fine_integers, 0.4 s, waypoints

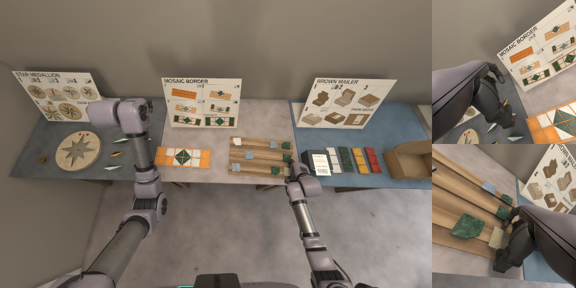R 381 -418 25, 0 0 -100, 95 -32 0, 32, tips 15 14 110, 24 79 111, 5 43 74, -11 40 66, -27 38 60. L 563 266 329, 0 0 -100, -100 0 0, 32, tips 15 -15 110, 24 -79 111, 5 -44 74, -11 -40 66, -27 -38 59. Base. Head -2 68. Camera 217 -2 881, 37 -1 -93, -3 -100 0
38087,-41752,2458,25521,18289,55,3195,1542,1400,10996,2378,7866,11078,500,4324,7442,-1130,3990,6561,-2709,3785,5966,56293,26637,32870,-22213,22214,-1,3154,1517,-1454,10997,2378,-7864,11066,500,-4352,7398,-1133,-4049,6635,-2704,-3761,5941,0,0,0,-343,11868

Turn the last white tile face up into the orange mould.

38183,-41725,1512,25502,18269,85,3173,1550,1451,10950,2354,7881,11081,500,4325,7452,-1155,4052,6508,-2741,3803,5910,56285,26651,32849,-22210,22223,1,3110,1535,-1561,10957,2394,-7879,11070,500,-4350,7328,-1135,-4048,6646,-2706,-3760,5950,-6,-1,1,-346,11868
